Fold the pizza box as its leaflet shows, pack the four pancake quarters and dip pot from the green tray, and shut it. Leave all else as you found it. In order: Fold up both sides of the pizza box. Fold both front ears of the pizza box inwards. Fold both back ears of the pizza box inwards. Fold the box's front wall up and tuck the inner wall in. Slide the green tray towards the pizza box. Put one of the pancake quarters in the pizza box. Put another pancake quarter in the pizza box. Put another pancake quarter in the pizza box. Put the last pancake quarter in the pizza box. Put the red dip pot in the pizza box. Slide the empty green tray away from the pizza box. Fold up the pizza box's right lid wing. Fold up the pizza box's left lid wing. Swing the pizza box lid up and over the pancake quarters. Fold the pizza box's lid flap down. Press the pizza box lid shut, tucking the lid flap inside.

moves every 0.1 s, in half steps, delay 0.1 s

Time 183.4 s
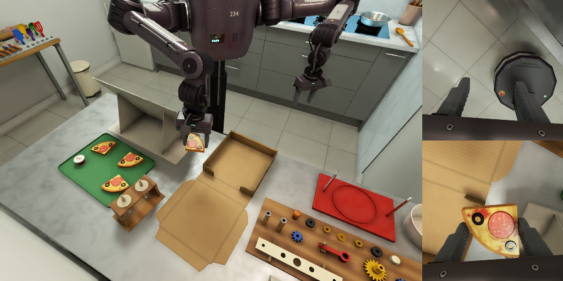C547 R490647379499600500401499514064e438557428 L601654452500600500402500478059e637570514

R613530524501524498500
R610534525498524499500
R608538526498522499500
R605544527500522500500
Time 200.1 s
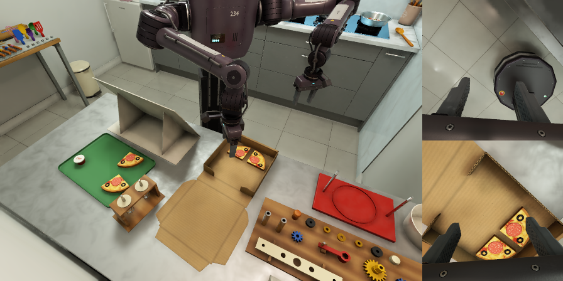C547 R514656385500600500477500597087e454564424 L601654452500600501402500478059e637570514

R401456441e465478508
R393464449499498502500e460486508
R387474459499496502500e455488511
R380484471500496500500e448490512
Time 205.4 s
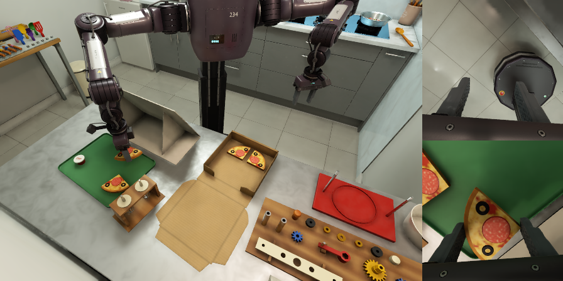C547 R417672391500600499468501595072e391578456 L601654452500600500402500478059e637571514

R591426447502540501500e563450430
R597432447500544500500e570448435
R603440456500548500500e576450441
R608446464500550500497e586452443
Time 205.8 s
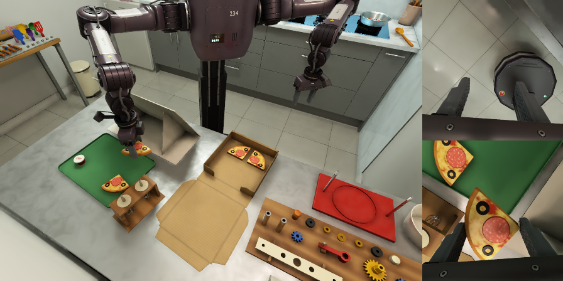C547 R435655380500600500497500600070e402569445 L601654452500600501402500478059e637570514

R612458470500552500500e590460449
R618470477501556498500e592472454
R621484486501558498500e590484460
R624496496500558500500e591494464
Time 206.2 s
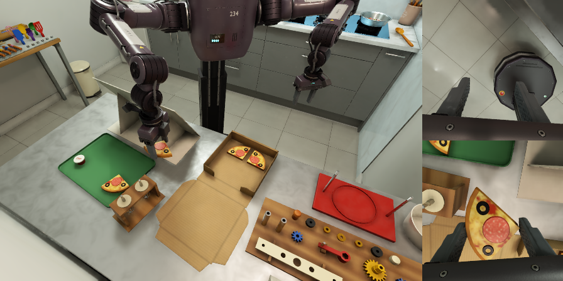C547 R460645372500600500536500593069e421560434 L601654452500600500402500478059e637570514

R623512508500556500497e587504469
R619526520498556499500e581516473
R613538528498554499500e573530477
R609548535501550498500e572540478
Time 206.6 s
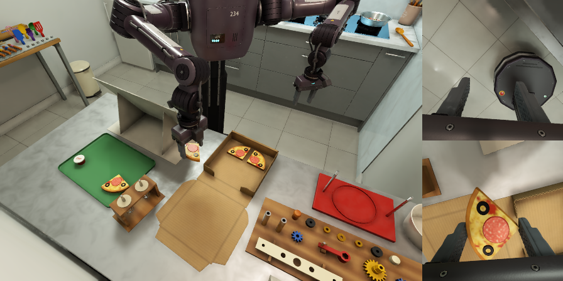C547 R487648373500600500572500570067e439560427 L601654452500600500402500478059e637570514

R603554539501548498500
R596560545498546499500
R592566550498544499500
R582564548501538498497
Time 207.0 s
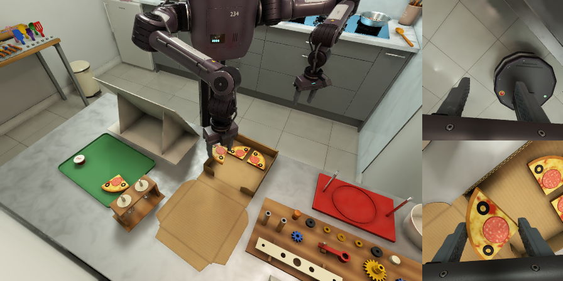C547 R511660381500600500592500539067e453569424 L601654452500600500402500478059e637570514

R548540531501522498500
R513512511498508499500
hold
hold
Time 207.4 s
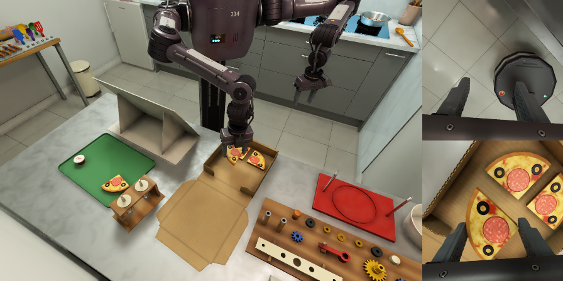C547 R523669388500600500598500521067e461576423 L602654452500600500402500478059e637570514

hold
hold
hold
hold
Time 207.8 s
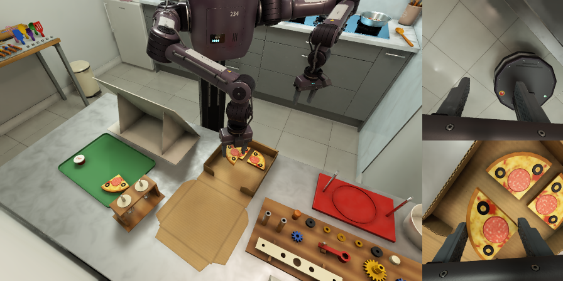C547 R522669388500600500598500521066e461576423 L601654452500600500402500478059e637570514

R496498500
R493498502
hold
hold
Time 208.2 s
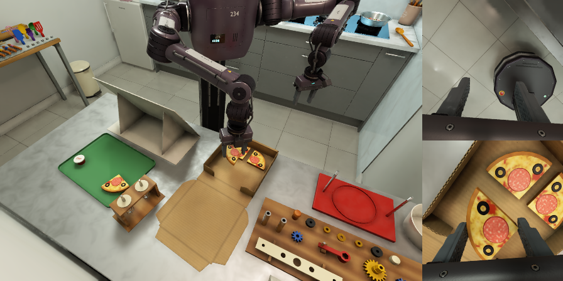C547 R522669388500600500598500521065e461576423 L601654452500600500402500478059e637570514

hold
R497538501e515516499
R497574503502500501500
R499576504
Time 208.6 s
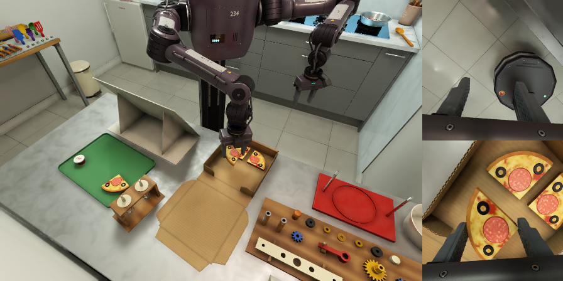C547 R522672388500600500598500521065e461577423 L601654452500600500402500478059e637569514

R499558502
R497538503
R497522503498500499519
R497510503
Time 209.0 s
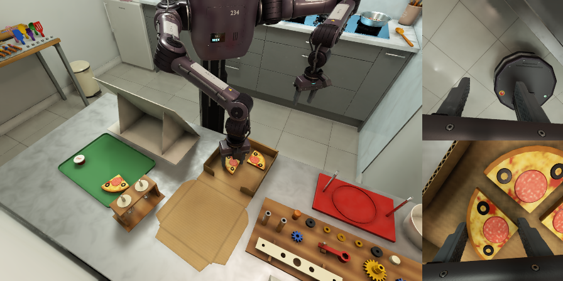C547 R522686388500600501598500521065e465585424 L601654452500600501402500478059e637569514

hold
hold
hold
hold
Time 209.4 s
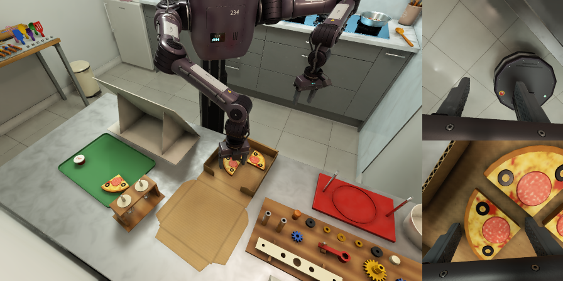C547 R522688388500600500598500521084e465586424 L601654452500600500402500478059e637569514

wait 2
R497446501
R494396500500500500505
R475380493500492500500
R454390485502484501510e465428502
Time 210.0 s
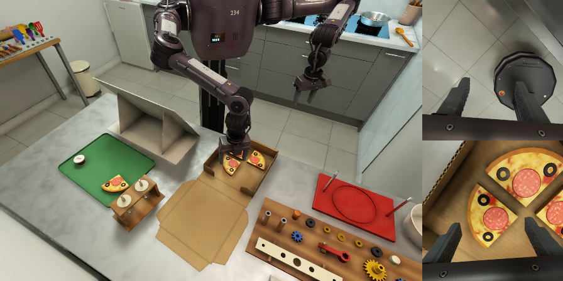C547 R522677388500600500598500521084e462580423 L601654452500600501402500478059e637569514

R435400475500478500500e460414508
R423410471500474500500e456422513
R415416470502470501500e456440515
R411422470502468501500e455452517
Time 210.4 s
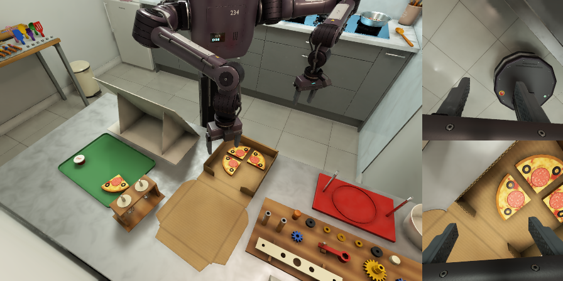C547 R509654382500600500593500537094e451563425 L601654452500600500402500478059e637569514

R406428471500466500500e458452520
R402436471500464500500e463450524
R394446470500464500500e465458525
R389460471500462500500
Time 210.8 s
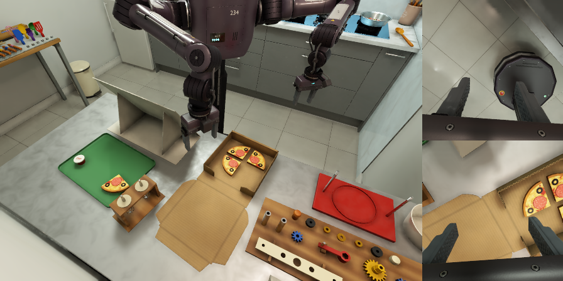C547 R489639375500600500580500559094e440551430 L601654452500600500402500478059e637569514

R384476473500460500500
R381490474500458500500
R380510478499458502500
R383526481499458502500
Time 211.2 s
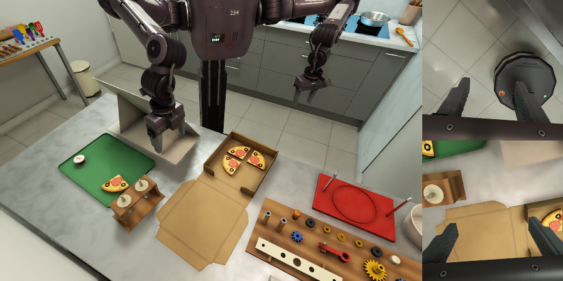C547 R464633369501600501559499581094e430548435 L601654452500600500402500478059e637569514

R388540485500460500500e466532500
R393552489500462500500e465546497
R398564493499464502500e468554494
R404570493497466501500e473560492
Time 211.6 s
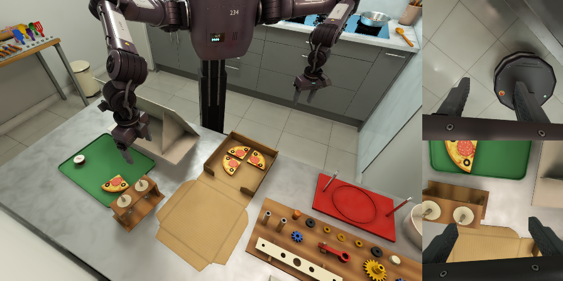C547 R439641365501600501532499595094e421554436 L601654452500600500402500478059e637569514

R410576496498470499500e479562492
R413582499500470500500e486566492
R423584501499472502500e495568490
R435586501499478502500e503570486
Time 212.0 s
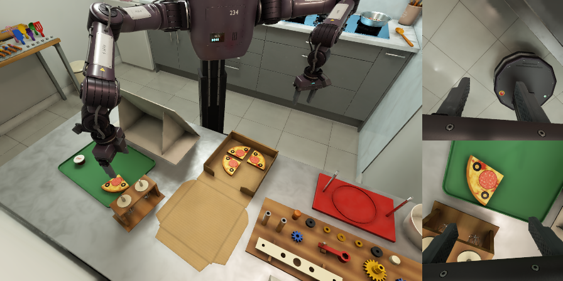C547 R419658363501600501508499600094e415567435 L601654452500600500402500478059e637569514

R459584501498486499500e509568486
R481578504498494499500
R494548504
hold
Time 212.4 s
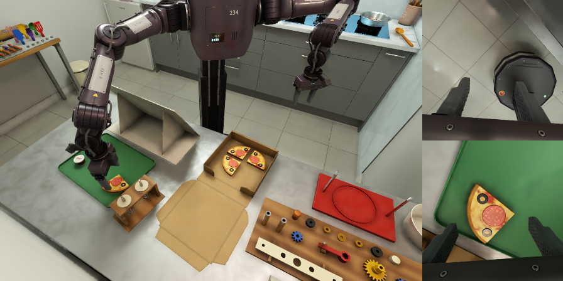C547 R409677363500600501497499600094e416581433 L601654452500600500402500478059e637569514

R503496503
R503496503
hold
hold
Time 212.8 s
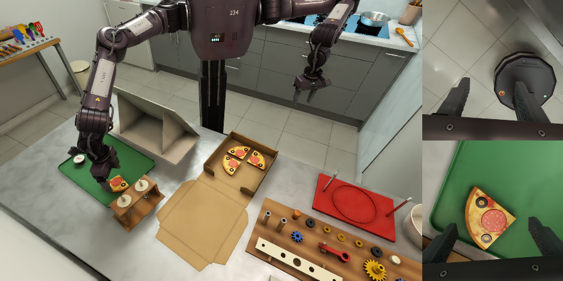C547 R409679363500600500497500600094e416582433 L601654452500600500402500478059e637569514

R503498503
R505498504
hold
hold
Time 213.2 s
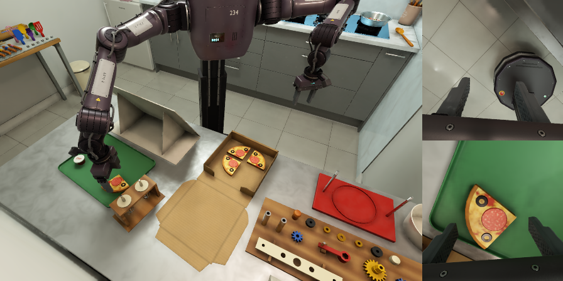C547 R409679363500600500497500600094e416582433 L601654452500600500402500478059e637569514

hold
R501516503500498500497
R502534501
R502536501
R502528501499500502497
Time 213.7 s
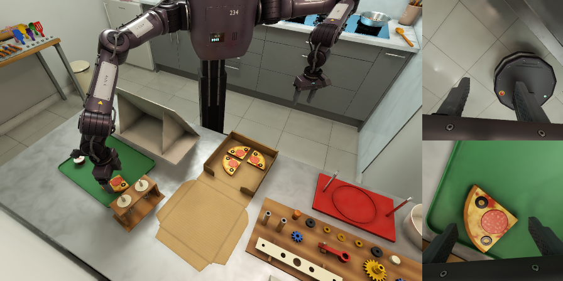C547 R409683363500600501496499600091e418584432 L601654452500600500402500478059e637569514

R501514503
R500502504498500499497
R500498504
R500498504500500500497
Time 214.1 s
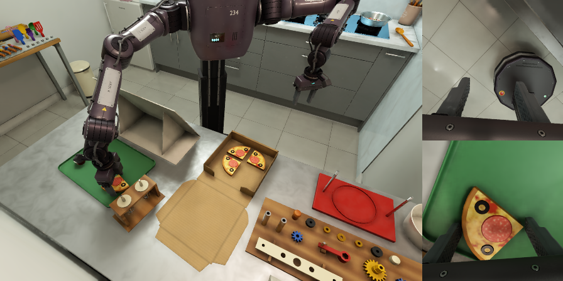C547 R410687362500600500496500600085e419587432 L601654452500600500402500478059e637569514

R500498504
R500498504500500500497
hold
R501496503500500500497
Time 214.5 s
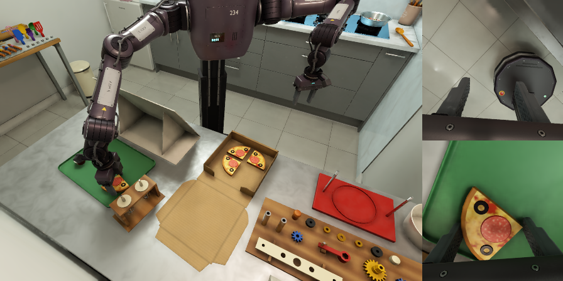C547 R410688363500600500496500600079e419587432 L601654452500600500402500478059e637569514

hold
R500498504500500500497
hold
hold
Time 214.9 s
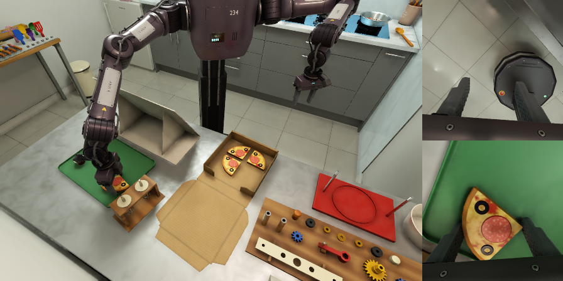C547 R410687363500600500496500600076e419587431 L601654452500600500402500478059e637569514

R500498504500500500497
hold
hold
R500498504500500500497
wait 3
R500498506500500500497
hold
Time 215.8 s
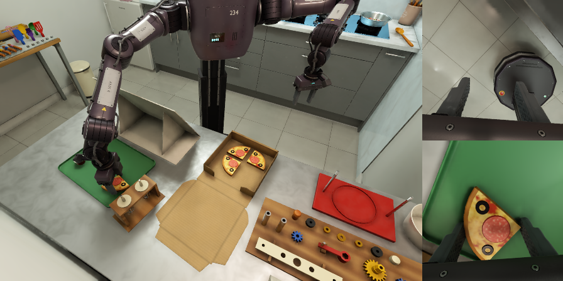C547 R409687363500600500496500600072e419587431 L601654452500600500402500478059e637569514

hold
hold
R500482504500500500497
R500460504
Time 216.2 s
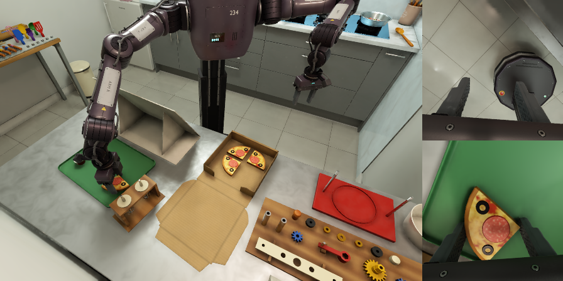C547 R409687363500600501496499600070e419587432 L601654452500600500402500478059e637569514

R501422503
R503390503
R514378508500498500500
R529382509500494500497
